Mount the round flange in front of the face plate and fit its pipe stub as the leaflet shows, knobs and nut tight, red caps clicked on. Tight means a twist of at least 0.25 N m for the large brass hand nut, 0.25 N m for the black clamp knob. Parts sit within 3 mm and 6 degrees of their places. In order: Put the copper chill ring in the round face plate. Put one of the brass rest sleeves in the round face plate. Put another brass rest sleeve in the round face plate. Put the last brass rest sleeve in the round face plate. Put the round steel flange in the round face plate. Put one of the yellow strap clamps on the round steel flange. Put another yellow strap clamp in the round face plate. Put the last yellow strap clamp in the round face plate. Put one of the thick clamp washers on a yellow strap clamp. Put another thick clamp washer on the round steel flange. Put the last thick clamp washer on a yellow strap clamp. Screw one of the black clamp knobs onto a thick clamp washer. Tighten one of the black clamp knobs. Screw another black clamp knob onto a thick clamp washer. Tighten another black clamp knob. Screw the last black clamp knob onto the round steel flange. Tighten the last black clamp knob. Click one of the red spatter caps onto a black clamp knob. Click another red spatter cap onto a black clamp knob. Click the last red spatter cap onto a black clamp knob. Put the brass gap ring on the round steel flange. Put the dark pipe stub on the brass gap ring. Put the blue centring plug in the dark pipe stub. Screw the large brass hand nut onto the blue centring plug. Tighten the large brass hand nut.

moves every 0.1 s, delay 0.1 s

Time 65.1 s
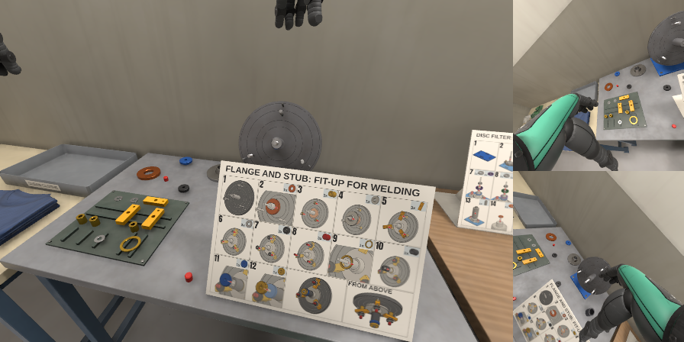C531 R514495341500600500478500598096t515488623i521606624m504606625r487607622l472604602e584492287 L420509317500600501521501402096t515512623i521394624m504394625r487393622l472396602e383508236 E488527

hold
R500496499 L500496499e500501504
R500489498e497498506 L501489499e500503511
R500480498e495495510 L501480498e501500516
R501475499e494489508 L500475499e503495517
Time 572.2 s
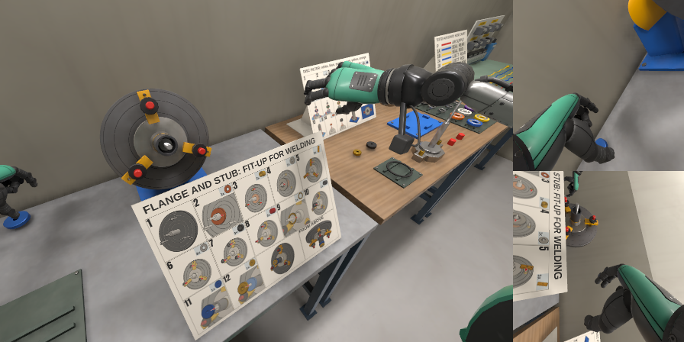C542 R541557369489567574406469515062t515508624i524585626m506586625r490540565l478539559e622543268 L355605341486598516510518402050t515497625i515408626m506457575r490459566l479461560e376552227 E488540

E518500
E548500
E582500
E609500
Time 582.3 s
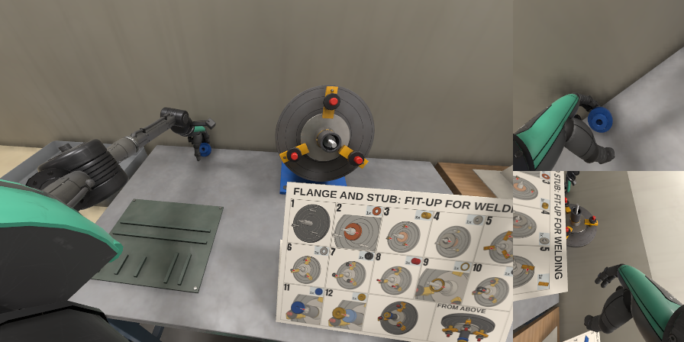C541 R622557310539567563438469572062t515508624i524585626m506586625r490540565l478539559e619543181 L445627424499600498487498401072t515498624i524408626m507413626r490460565l478461559e428562320 E528540

L502483511m498473493
L502485511
L503487512m498474493
hold
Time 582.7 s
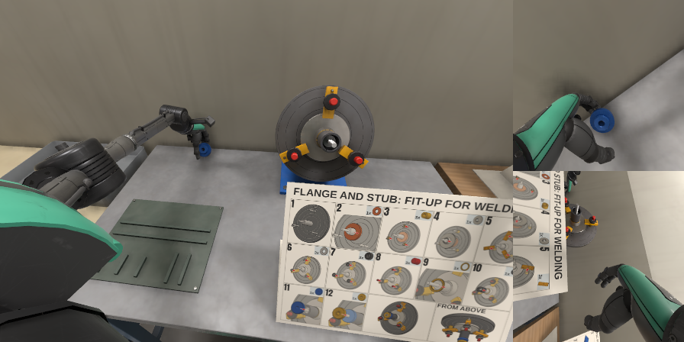C541 R622557310539567563438469572062t515508624i524585626m506586625r490540565l478539559e619543181 L445625424499600498487498401073t515498624i524408626m506412626r490460566l478461559e427561320 E528540

hold
hold
L501492509
L500494505
L500493503
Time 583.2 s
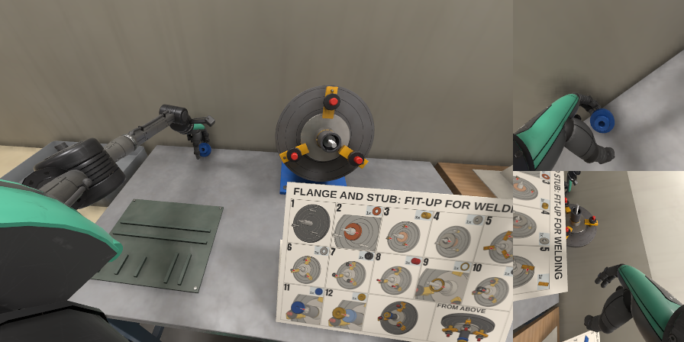C541 R622557310539567563438469572062t515508624i524585626m506586625r490540565l478539559e619543181 L444625423500600499487499401074t515498624i524408626m506409625r490460566l478461559e425561319 E528540

L500491502
L501489501m499482494
L501490499m500486495
L501491498m500491497
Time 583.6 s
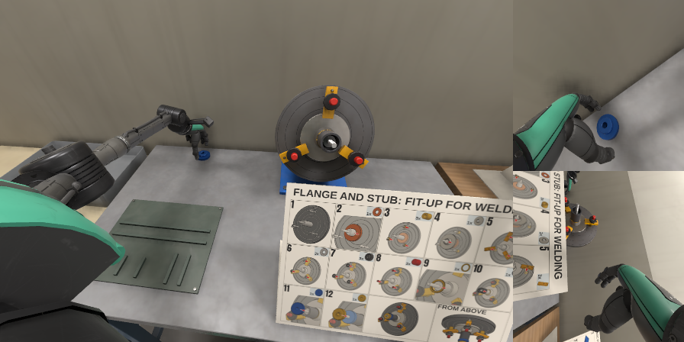C541 R622558310539567563438469572062t515508624i524585626m506586625r490540565l478539559e619543181 L444623421500600499487499401080t515498624i524408626m505397623r490460566l478461559e421561317 E528540

L501494496m501496499
L500496495m501501501
L500498493m501507502
L499498492m501514504
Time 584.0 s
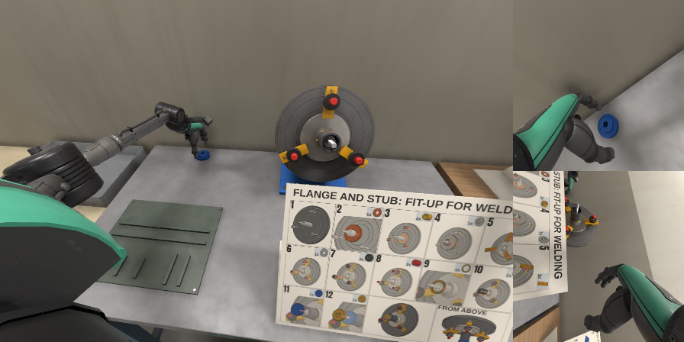C542 R622558310539567563438469572062t515508624i524585626m506586625r490540565l478539559e619543180 L444621419500600499487499401082t515497624i524408626m506393622r490460566l478461559e417560314 E528540

L499499492m500513503
L500500492m500509502
L500500493
L500499494
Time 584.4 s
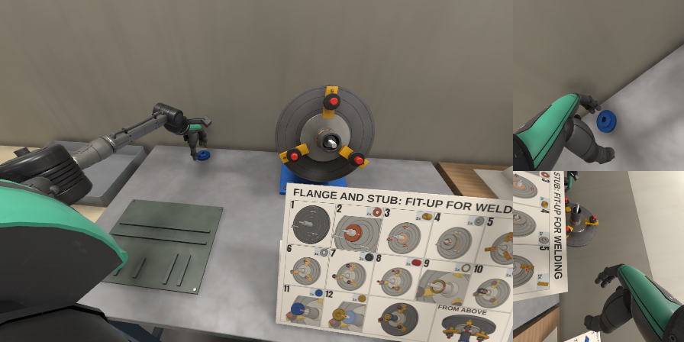C542 R622558310539567563438469572062t515508624i524585626m506586625r490540565l478539559e619543180 L444621416500600499487499401075t515497624i524408626m506408625r490460566l478461559e414560313 E528540

L500499495
L500499496
hold
hold
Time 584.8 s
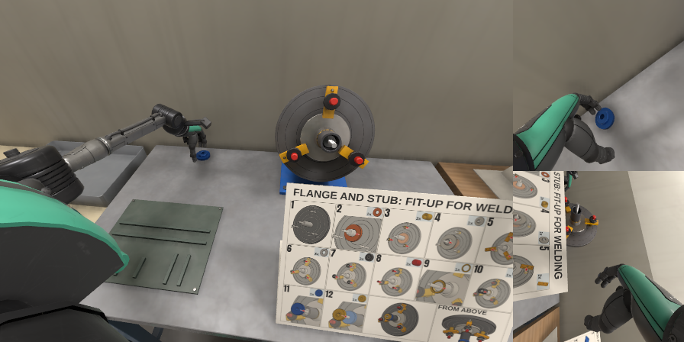C542 R622558310539567563438469572062t515508624i524585626m506586625r490540565l478539559e619543180 L444621414500600499487499401074t515497624i524408626m506409625r490460566l478461559e412559312 E528540

L500500500
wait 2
L500502503
L501504506
L502506509501501500500
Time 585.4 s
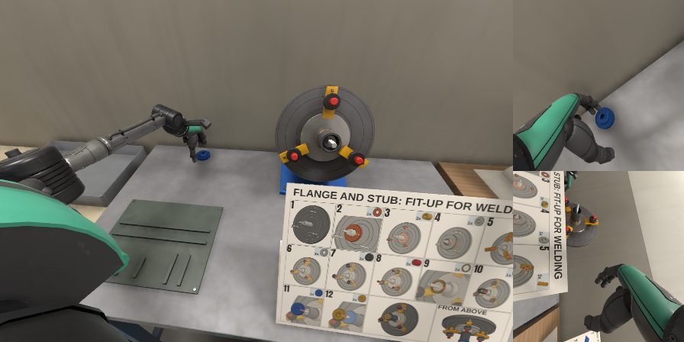C542 R622558310539567563438469572062t515508624i524585626m506586625r490540565l478539559e619543180 L444622415500600499487499401074t515497624i524408626m506409625r490460566l478461559e414560312 E528540

L502507512
L501510513
L501512512501500500500
L500513508
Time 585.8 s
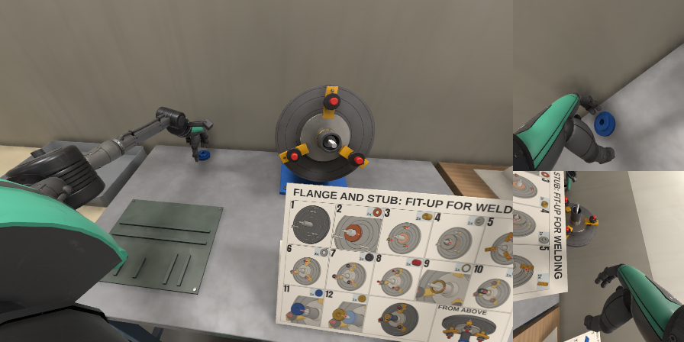C542 R622558310539567563438469572062t515508624i524585626m506586625r490540565l478539559e619543180 L445626420500600500486500401074t515497624i524408626m506409625r490460566l478461559e421562316 E528540

L500511505
L500510502
L500508501
L499506500
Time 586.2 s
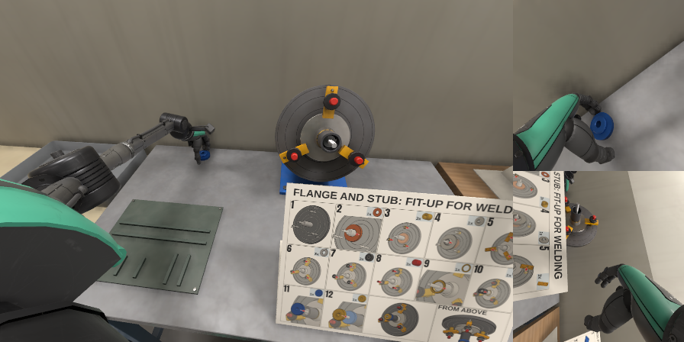C542 R622558310539567563438469572062t515508624i524585626m506586625r490540565l478539559e619543180 L445631422500600500486500401074t515497624i524408626m506409625r490460566l478461559e424564317 E528540

L500504500
hold
L500502500
hold
hold
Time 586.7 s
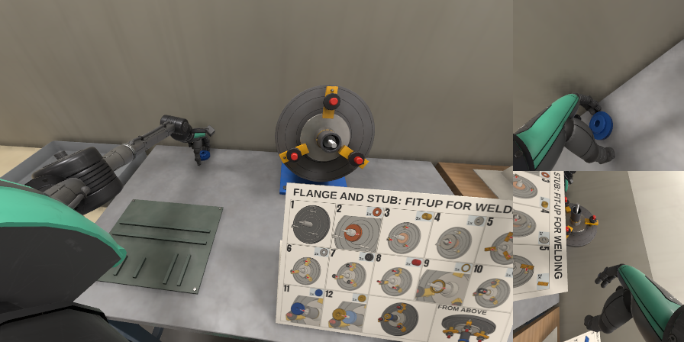C541 R622558310539567563438469572062t515508624i524585626m506586625r490540565l478539559e619543180 L445631422500600501486501401074t515497624i524408626m506409625r490460566l478461559e425564317 E528540

L500501499t500497500i500502500m500503500
L500500498t500495500i500504500m500505500
Lt500495500
Lt500495500i500504500m500505500
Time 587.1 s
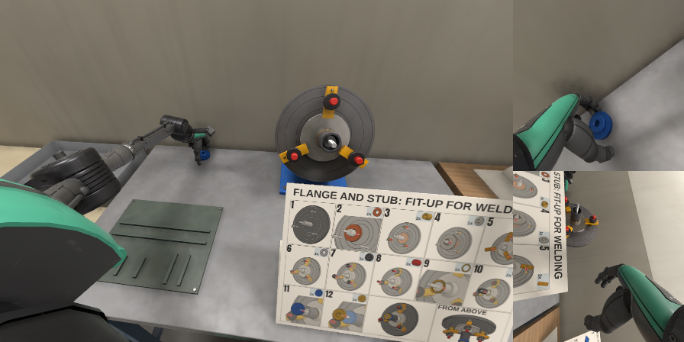C542 R622558310539567563438469572062t515508624i524585626m506586625r490540565l478539559e619543180 L445631421500600501486501401067t515494624i524412626m506412625r490460566l478461559e424564316 E528540

Lt500495500i500504500m500499500
Lt500495500i500504500m500499500
Lt500495500i500504500
Li500504500
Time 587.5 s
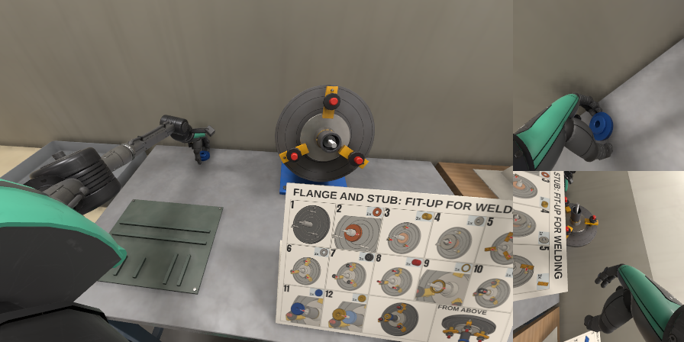C542 R622558310539567563438469572062t515508624i524585626m506586625r490540565l478539559e619543180 L445631421500600501486501401061t515489624i524415626m506413625r490460566l478461559e424564317 E528540

Lt500496500i500504500
Lt500496500i500505500
L500500500t500496500
Lt500496500i500505500
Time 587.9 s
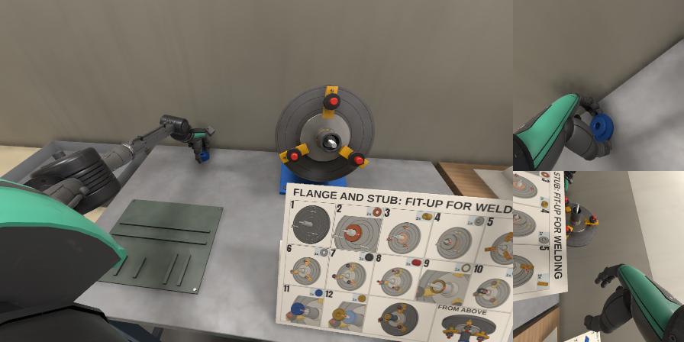C542 R622558310539567563438469572062t515508624i524585626m506586625r490540565l478539559e619543180 L445631421500600500486501401054t515485624i524420626m506412625r490460566l478461559e424564317 E528540

Lt499500500i499501500m500501500
L500499500t500491499i499505499m500505500r500500498l501500499
Lt501481497i499510499m500510499r500500497l501500497
L499498500t502475494i499513498m500512498r500500497
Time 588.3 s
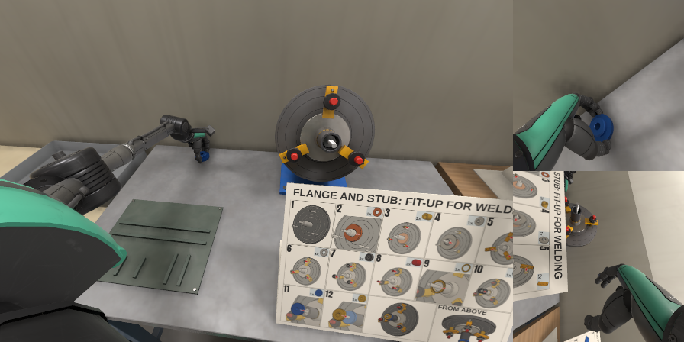C542 R622558310539567563438469572062t515508624i524585626m506586625r490540565l478539559e619543180 L445631421500600500486500401049t514482624i524420625m506417625r490460564l479461558e424564316 E528540

L499497500t503477495i499514498r500500497l500500497
L500496498t503475494i498518497m500511498r500500497e494495500
L500495497t503476494r500500497l500499498
L499493495r500500497l501499498
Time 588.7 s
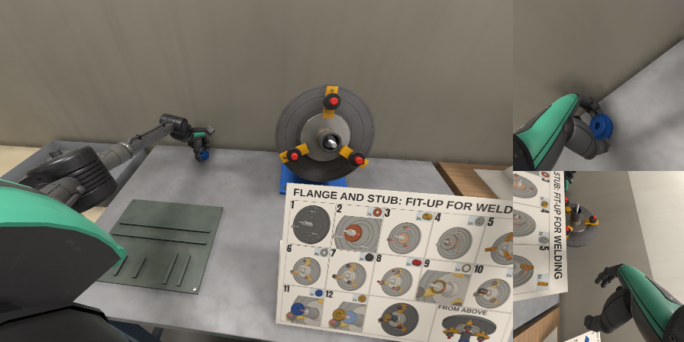C542 R622558310539567563438469572062t515508624i524585626m506586625r490540565l478539559e619543180 L445630421500600501486501401047t515481624i524421626m506418625r490460561l479460555e422563316 E528540

L499491494t503475494l500499498
L499491492r500499497l500499498
L499491492
L499493493
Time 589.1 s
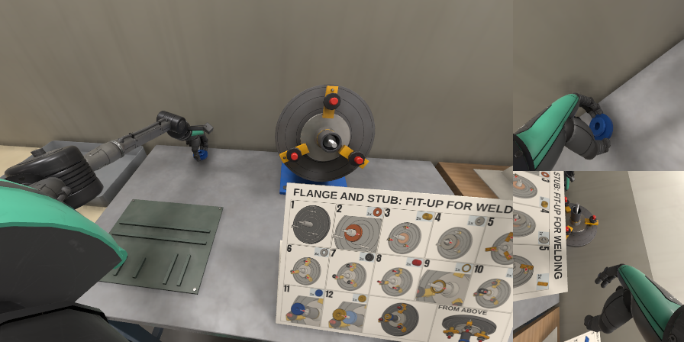C542 R622558310539567563438469572062t515508624i524585626m506586625r490540565l478539559e619543180 L444626418500600501486501401047t515482624i524421626m506418625r490459557l479459552e417561314 E528540

L499495495r499499499l500499499
hold
hold
L501499500t504475494r500499499
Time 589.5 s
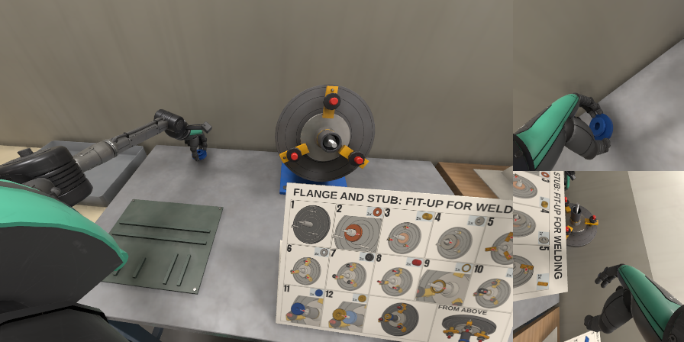C542 R622558310539567563438469572062t515508624i524585626m506586625r490540565l478539559e619543180 L444625417500600501486501401047t515482624i524421626m506418625r490458557l478458551e415560313 E528540

hold
hold
hold
Rt500495500i500506500m500505500 L503489491496499498500
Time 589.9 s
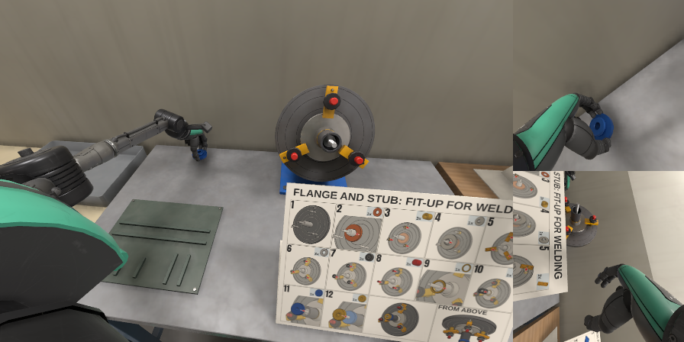C542 R622558310539567563438469572062t515508624i524585626m506586625r490540565l478539559e619543180 L444625417500600501486501401047t516482624i524421626m506419625r490457556l478458551e415560313 E528540

R499498500500499500500t500494500m500506500 L507479482491499496500
R495491500501495498500 L515473477486498494500
R490485500502491495500 L522472475483498493500
R482485502503487493500 L527471476482497492500
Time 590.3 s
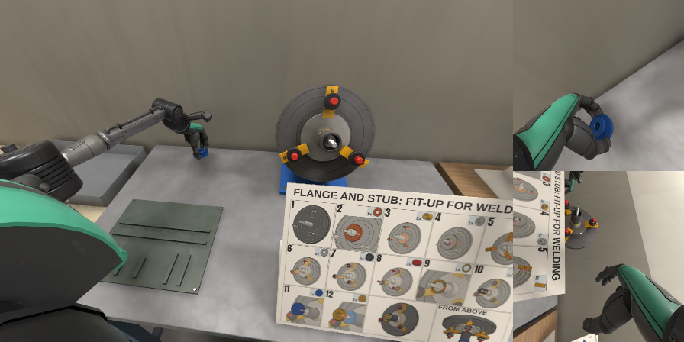C542 R620554310537565566432470567074t514502624i524591626m506591625r490540565l478539559e619543181 L450616408508598484488485402047t516482624i524421626m506419625r490457556l478458551e412557313 E528540

R474489504504484492500 L529472477481497491500
R468492505504482492500 L531473477481498491500
R464495506504482492500 L532473478481498492500
R462496506504483491500 L532474477481497492500
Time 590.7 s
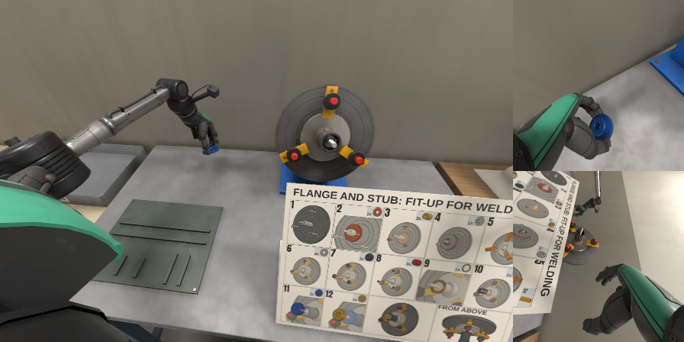C542 R607550312526557578415476547074t514502624i524591626m506591625r490540565l478539559e619549185 L463604397521589460489461408047t516482624i524421626m506419625r490457556l478458551e417555316 E528540

R461497506504483491500 L532474477481497491500
R461497506504482492500 L532475476481498491500
R461497506504482492500 L531475476481498492500
R461496505503482492500 L531475475481497492500t502474493
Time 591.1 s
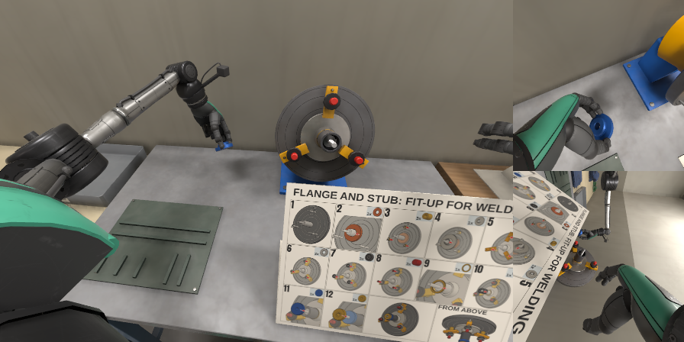C542 R590549315512549586404485522074t514502624i524591626m506591625r490540565l478539559e619558194 L477594386532573439486440421047t516482624i524421626m506419625r490457556l478458551e423555319 E528540

R461496505503483492500 L530475474481497491500e510498505
R462495505504483492500 L529476473481498491500
R462494504504482492500 L529476472482498492500
R462494503504482492500 L529476471482497492500
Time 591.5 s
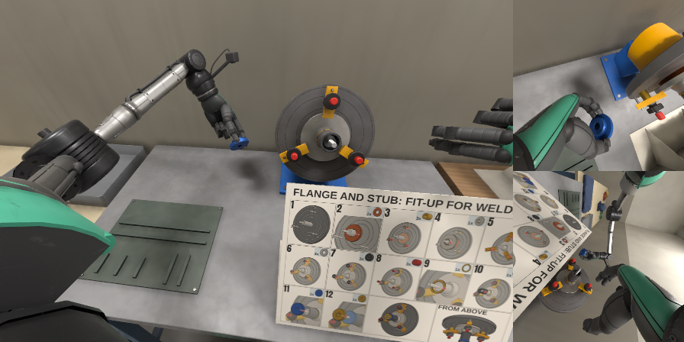C542 R573547317495544590400497496074t514502624i524591626m506591625r490540565l478539559e618562206 L490583375542550425480424438047t515482624i524421626m506419625r490457556l478458551e426555321 E528540

R463493503504482491500e496501531 L528476471481497491500
R463492503503483491500 L527477470481497491500
R463491503503483492500 L527477469481498491500
R464492503504482492500 L526478468481498491500
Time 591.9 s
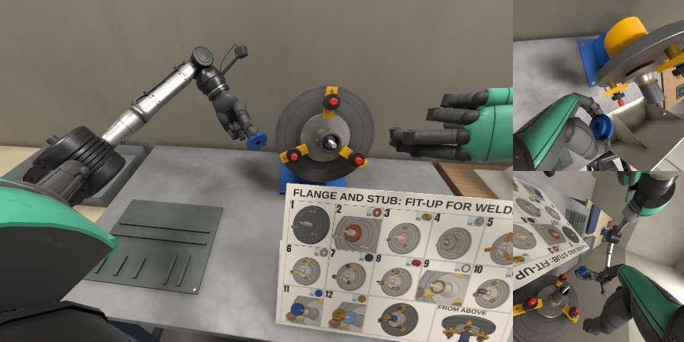C542 R557544319478541588405510471074t514502624i524591626m506591625r490540565l478539559e615563220 L501572362550524417473413458047t515482624i524421626m506419625r490457556l478458551e427558320 E528540

R464491503504482492500 L525477468481497491500
R464492504504483492500 L524476469481497492500
R464493505503483492500 L523475469481497492500
R466495507503483491500 L522475471481497491500e497510495
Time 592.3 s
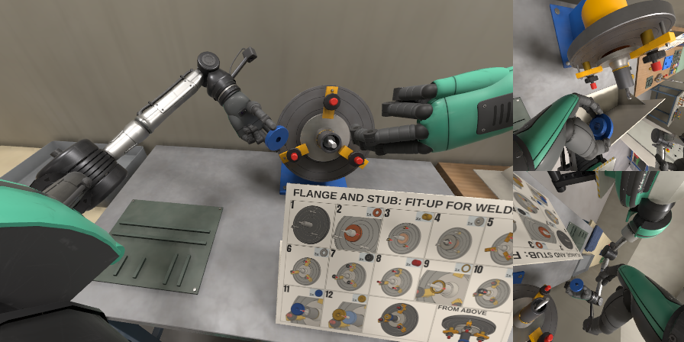C542 R541541320460540583417523449074t514502624i524591626m506591625r490540565l478539559e610561235 L512562349555496417463409481047t515482624i524421626m506419625r490457556l478458551e427563318 E528540

R468496509504484492500 L520474474481497491500
R474500512503487494500 L516475479483498492500
R481503513502491496500 L513476483485498493500
R488505512 L508479490488498494500
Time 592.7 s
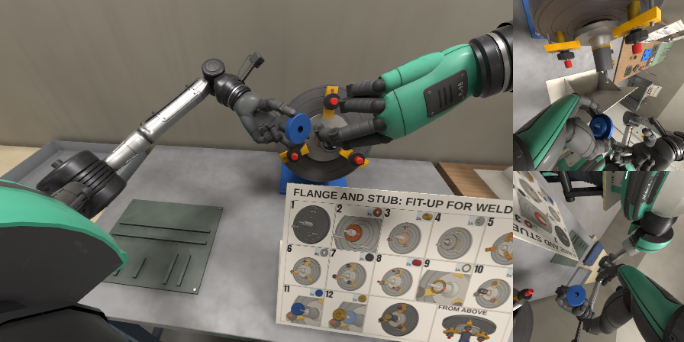C542 R530540325448541575431532435074t514502624i524591626m506591625r490540565l478539559e604557248 L519550340556470423453412501047t515482624i524421626m506419625r490457556l478458551e426567315 E528540

R492505510500499499500 L504484495491499496500
R496503506 L501491498
hold
R500500500
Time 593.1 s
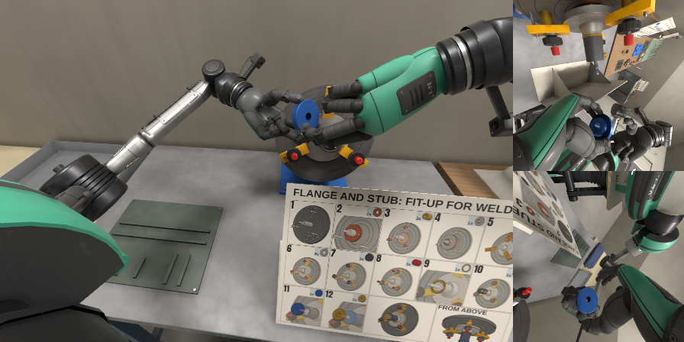C542 R528542328448541575432533434074t514502624i524591626m506591625r490540565l478539559e601557250 L520546339555462426450414507047t515482624i524421626m506419625r490457556l478458551e426568315 E528540

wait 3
R495504503500500501500
R491508507e497501503
R490508509
R493506509
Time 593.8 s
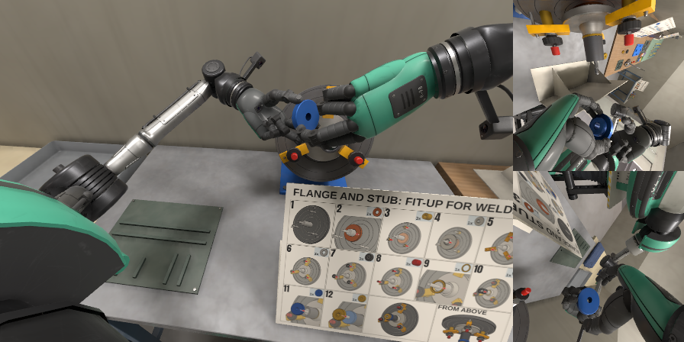C542 R525544330448541575432532434074t514502624i524591626m506591625r490540565l478539559e600557251 L520546339555462426450414507047t515482624i524421626m506419625r490457556l478458551e426568315 E528540

R493505509
R494505508
R496503506
R497501504
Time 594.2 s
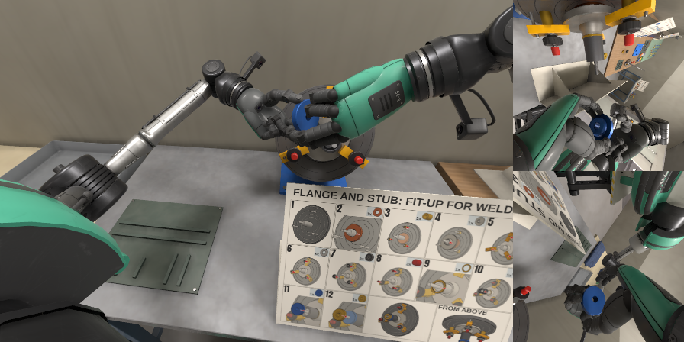C542 R523546333448541575432532434074t514502624i524591626m506591625r490540565l478539559e598558253 L520546339555462426450414507047t515482624i524421626m506419625r490457556l478458551e426568315 E528540

hold
hold
hold
R500500501t501506500i500496500m500495500
R499501502
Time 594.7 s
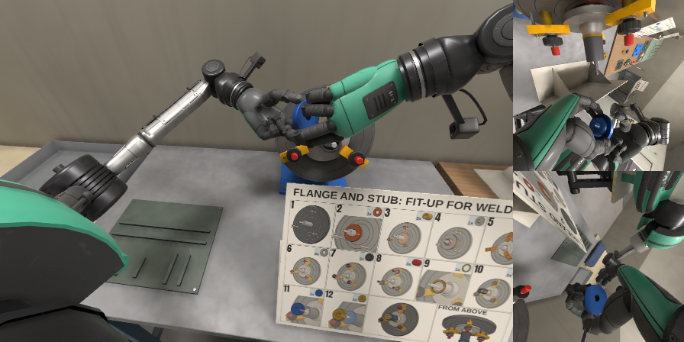C542 R522546334448541575432532435072t515504624i524590626m506590625r490540565l478539559e597557254 L520546339555462426450414507047t515482624i524421626m506419625r490457556l478458551e426568315 E528540

Rt500506500i500496500m500495500
Rt500505500i500495500m500495500
R500499500t500505500m500495500
Rt500505500i500495500m500495500
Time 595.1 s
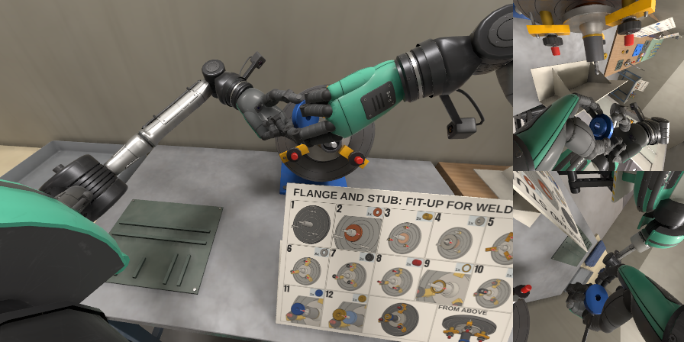C542 R522547335448541575432532435057t515511624i524584626m506583625r490540565l478539559e597557254 L520546339555462426450414507047t515482624i524421626m506419625r490457556l478458551e426568315 E528540

Rt500504500i500495500m500495500
Rt500504500i500495500m500495500
Rt500504500i500495500m500501500
Ri499498500m500498500
Rt501514498i499494499m500493498r500501498l501500498
Rt501523496i499489498m500487497r500500497
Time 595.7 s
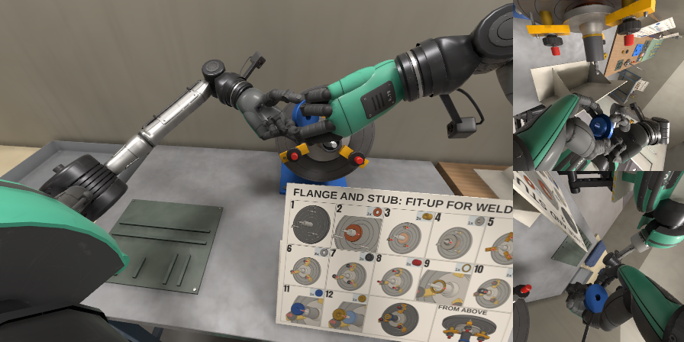C542 R522547335448541575432532435049t515515624i524579626m506580625r491540565l479539559e597557254 L520546339555462426450414507047t515482624i524421626m506419625r490457556l478458551e426568315 E528540

Rt502525495i499487498m500487497l501500497
Rt502526494i499486498m500486497r499500497
Rm500486497l500500498
Rr500500497l500500498
Ri498486498l500501498 Lt502481496i499513498m500508499
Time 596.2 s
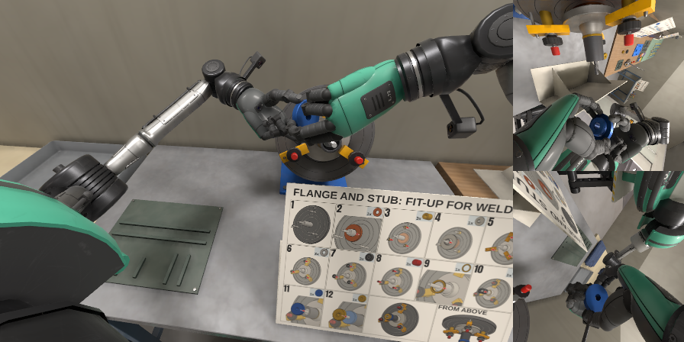C542 R522547335448541575432532435047t516517624i525578625m506579625r490540561l479539555e597557254 L520546339555462426450414507047t515482624i524421626m506419625r490457556l478458551e426568315 E528540

Rt501525494r500501497l501501498 Lt501493499i500504500m500503500
Lt500501500i500499500m500499500
Rr500501498l500501498 Lt500501500i500499500m500499500
Lt500501500i499498500m500498500
Lt500502500i500498500m500498500
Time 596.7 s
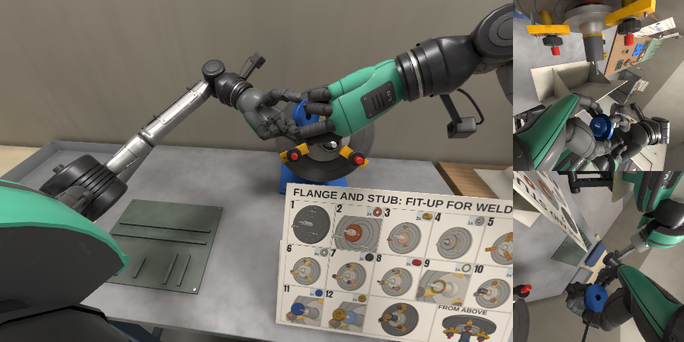C542 R522547335448541575432532435047t515516624i524578625m506579625r490541557l479541552e597557254 L520546339555462426450414507052t515484624i525419626m506417625r490457556l478458551e426568315 E528540

Rr499501499l500501499 Lt500507500i500495500m500495500r500501501l500501501
Lt500513500i500490500m500490500r500503503
Lm500491500r500502506l500502503
Lt500507500m500496500l501502506
Lm500501500r500500503l500501504
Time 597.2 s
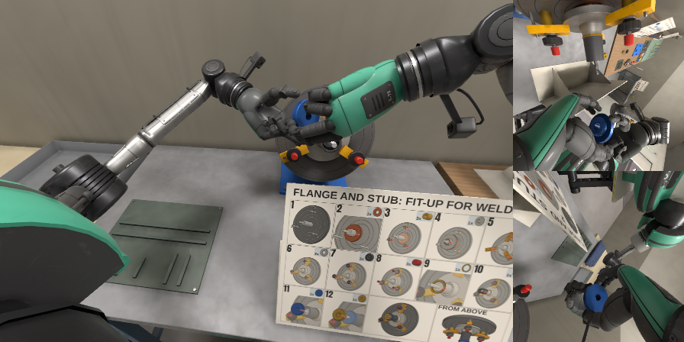C542 R522547335448541575432532435047t515516624i524578625m506579625r490542556l478542551e597557254 L520546339555462426450414507072t515495624i524409626m506407625r490460559l478459553e426568315 E528540

Li499500500r500500502l500500503
L499501501r500500502
L491506510m500501500r500500502l501500502
L482513518501499500500r500500502
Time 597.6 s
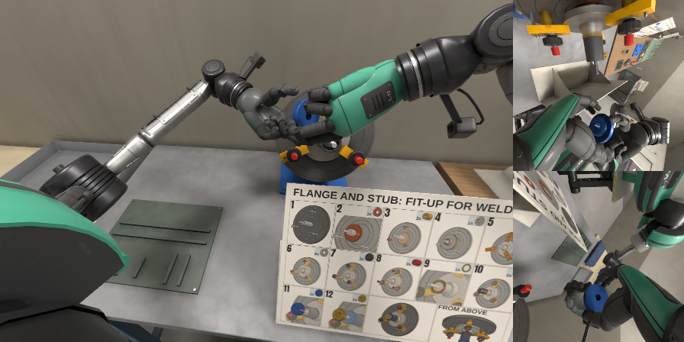C542 R522547335448541575432532435047t515516624i524578625m506579625r490542556l478542551e597557254 L519546339555462426450414507075t515498624i524408626m506408625r490460564l478460558e426568315 E528540

R500500500 L472523511505499500500r500500502
L466533497509499500500l500501501
L463536488510499500500
R500499499501501500500 L463537485509499501500
